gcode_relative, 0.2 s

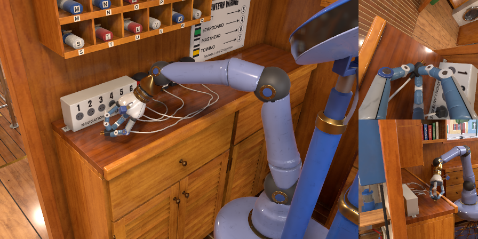R 536 296 61, 35 55 -76, 93 -16 32, 14, tips 0 -18 146, 7 4 142, -16 10 146. Base. Camera -248 764 691, 59 -59 -55, -68 -73 4

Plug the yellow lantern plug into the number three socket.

G91 G1 X11.1 Y-8.9 Z1.8 A-0.2 B0.0 C-8.1 S0.3
M100 (index) 0.7 -0.2 1.0
M100 (middle) -1.0 -0.7 0.6
